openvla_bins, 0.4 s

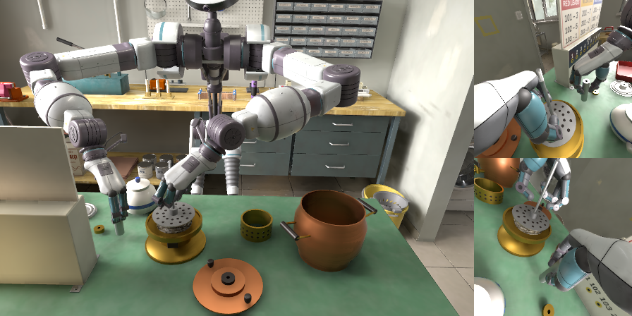R -355 164 953, -2 90 43, 57 37 -73, 15, tips 22 38 153, 30 74 154, 6 74 154. L -185 120 909, -33 73 59, 57 -35 75, 21, tips 24 -30 134, 25 -87 135, 9 -55 93. Base. Camera 1482, 2 -90 -43

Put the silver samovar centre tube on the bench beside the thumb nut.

127 136 133 126 129 125 1 128 128 128 128 128 128 128 128 128 128 141 133 128 128 128 45 128 128 128 128 128 128 128 128 128 128 128 128
